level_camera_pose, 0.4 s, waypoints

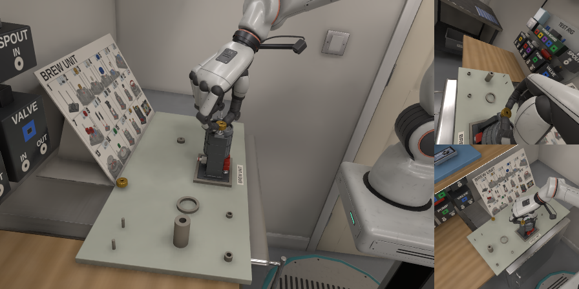R 44 327 628, 0 100 0, -68 0 -74, 9, tips 24 44 154, 25 85 156, 9 65 89, -14 61 79, -31 59 72. Base. Camera 1342, 6 51 86, 99 -12 0
R511582407500600500432500426009t500500500i500500500m500500500r500500500l500500500 B500500500

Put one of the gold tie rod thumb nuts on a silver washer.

R511583407500600500432500426000t500503499i500498499m500500502r500499501l501499501
